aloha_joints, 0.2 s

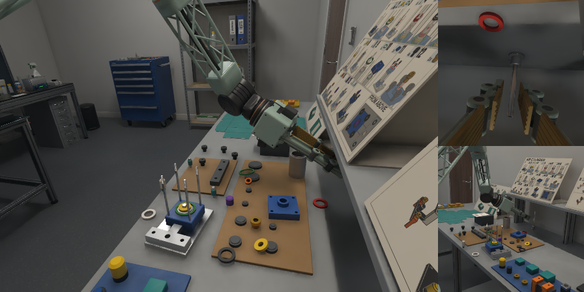R joints -24 57 91 -101 48 143, 1060 186 906, 73 -47 -50, 55 84 1, 27. Torso joints 98. Camera 707 -368 1248, 6 91 -42, 99 -9 -5
[-0.416, 0.986, 1.592, -1.760, 0.833, 2.503, 0.15, 0.098]

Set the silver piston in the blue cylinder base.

[-0.406, 0.997, 1.608, -1.855, 0.838, 2.555, 0.15, 0.099]
